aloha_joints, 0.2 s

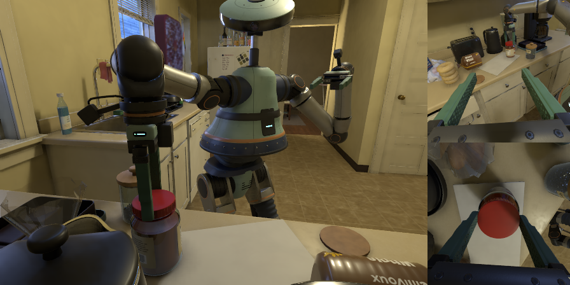R joints -36 112 31 68 -71 90 110, 412 -571 134, 1 0 -100, -86 51 -1, 71. L joints 35 26 8 144 -85 86 1, 311 80 295, 28 -94 -20, -96 -28 -3, 80. Torso joints 353. Camera 776 -688 348, -79 53 -29, 56 83 0
[0.618, 0.451, 0.148, 2.509, -1.475, 1.501, 0.013, 1.00, -0.636, 1.950, 0.540, 1.178, -1.239, 1.563, 1.927, 0.89, 0.353]

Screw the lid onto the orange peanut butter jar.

[0.618, 0.452, 0.150, 2.509, -1.473, 1.502, 0.013, 1.00, -0.648, 1.954, 0.535, 1.171, -1.237, 1.567, 1.929, 1.00, 0.353]
